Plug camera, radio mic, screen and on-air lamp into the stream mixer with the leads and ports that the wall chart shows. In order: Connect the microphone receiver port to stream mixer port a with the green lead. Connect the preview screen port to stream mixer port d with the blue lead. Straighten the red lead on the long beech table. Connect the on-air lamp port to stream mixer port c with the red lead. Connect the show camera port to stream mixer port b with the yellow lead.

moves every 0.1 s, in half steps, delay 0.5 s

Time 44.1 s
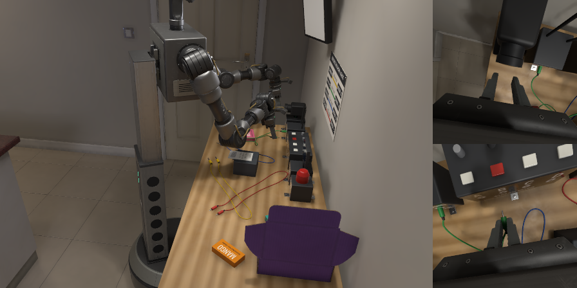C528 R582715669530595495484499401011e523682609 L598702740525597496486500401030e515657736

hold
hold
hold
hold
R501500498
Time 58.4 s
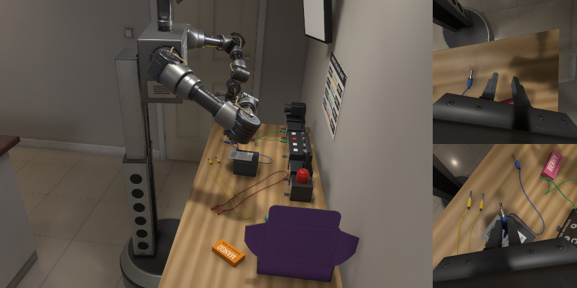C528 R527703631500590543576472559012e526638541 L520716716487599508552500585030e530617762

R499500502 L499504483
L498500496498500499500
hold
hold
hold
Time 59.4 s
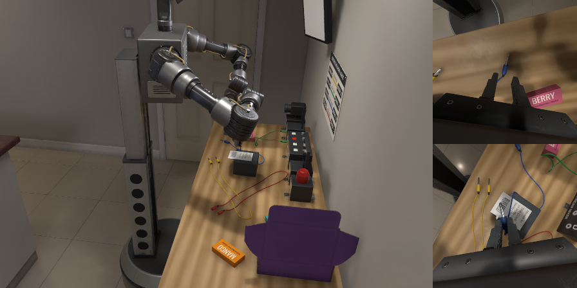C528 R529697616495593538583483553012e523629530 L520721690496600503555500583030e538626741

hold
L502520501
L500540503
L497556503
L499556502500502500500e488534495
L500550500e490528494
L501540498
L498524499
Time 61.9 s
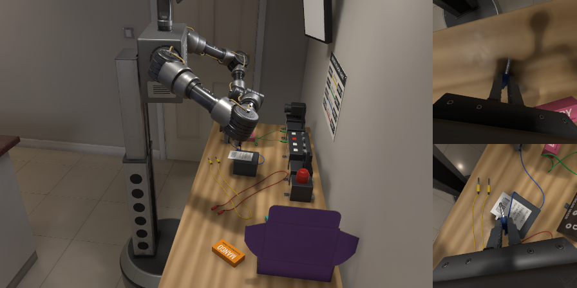C528 R530697616496592538584482552012e523629531 L520735690496600503556500583013e534635740

R588472522537554484500 L544424513481426492500e484444562
R592472494537552481500e443544459 L547442513483426496500
R594472472533552476500e434544454 L549454513481426497500
R594470451530550473500 L551466514483428499500
R592470431527550471500 L551474517480428499500
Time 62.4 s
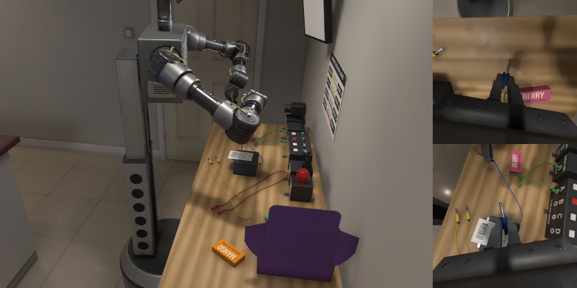C528 R543694635510583555594474522012e524636537 L525714691502600494533505594013e535622750

R586472408523546470500 L551478517480428499500
R574476387516542472500 L551480517481428497500
R565480377511536475500 L554478517483428496500
R556482377508530478500e445494456 L554478517484430497500
R544486396506522481500e460490464 L557474519486430498500
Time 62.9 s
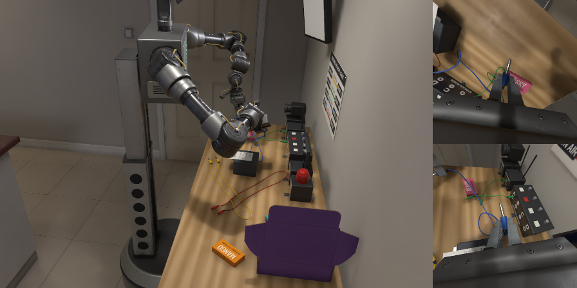C528 R565687634548561563588460473012e511647529 L536700695514598484472520594013e531612764

R530488424503516484500 L556472521489430501500
R519494456502510491500 L556466521492430506500e521466478
R510496479 L553462521494432510500e525458474
L547464519495442512500
L537472513494456510500
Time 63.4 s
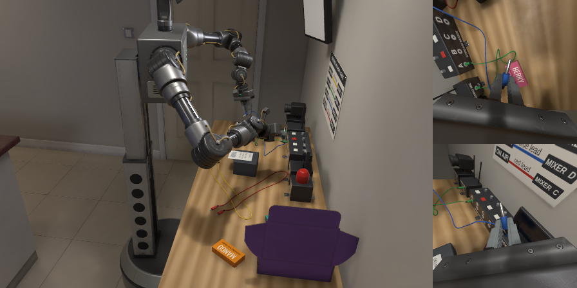C528 R582681608577540550564450442012e495651518 L549695699527594481425533557013e526611771

L522484508496472507500
R499500502 L509492505
hold
hold
hold
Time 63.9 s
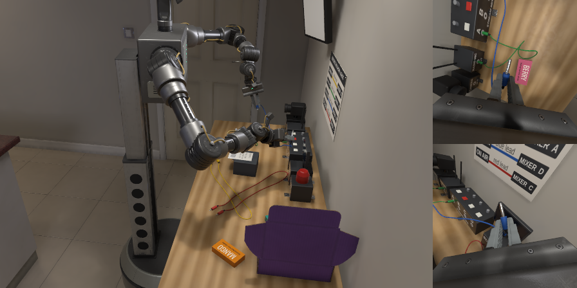C528 R587680597583534544555447436012e491650515 L563687703530595490405530504013e530604767

hold
hold
hold
hold
hold
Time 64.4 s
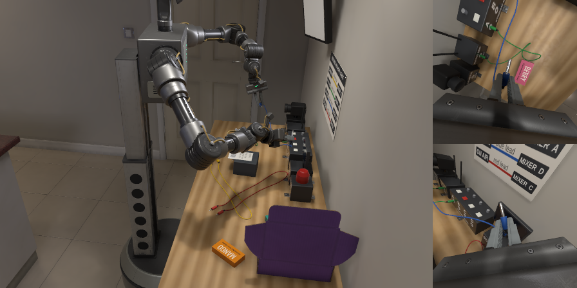C528 R587680598583534544555447436012e491650515 L565684705528596492404527492013e530602766

hold
hold
hold
hold
hold
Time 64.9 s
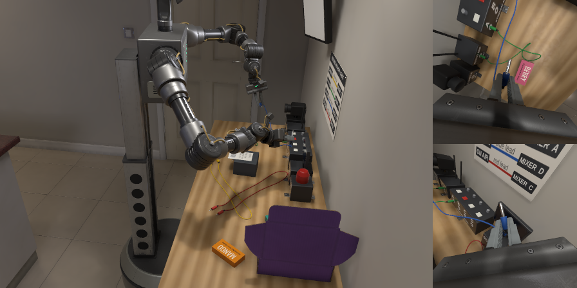C528 R587680598583534544555447436012e491650515 L565685705528596492404527492013e530602766

hold
hold
hold
B502500494
B507500479
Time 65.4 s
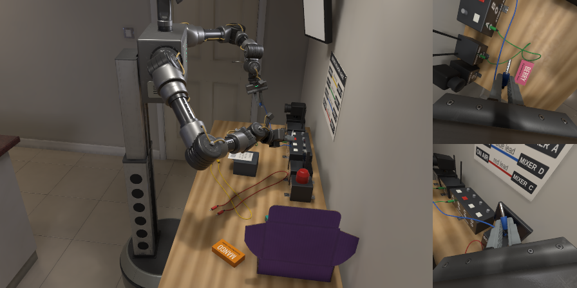C528 R587680598583534544555447436012e491650515 L565685705528596492404527492013e530602766

R500500497 L503500497 B513500461
B516499449
B517499447
L501500496 B516499453
B511500469
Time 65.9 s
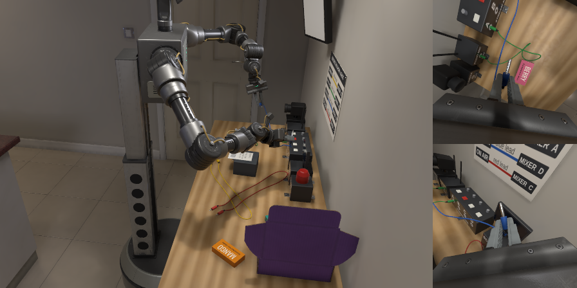C528 R586680597584534544555446436012e490650515 L566684704528596492404527493013e531602765

B504500487
R497494510 L494498510
L495498509
hold
hold
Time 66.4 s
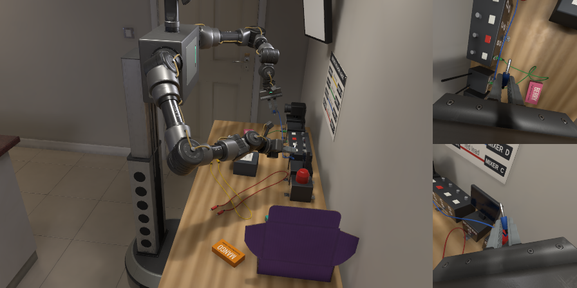C528 R584680569590534529543447427012e474650506 L582685678526596488404527510013e558602746

hold
hold
hold
hold
hold
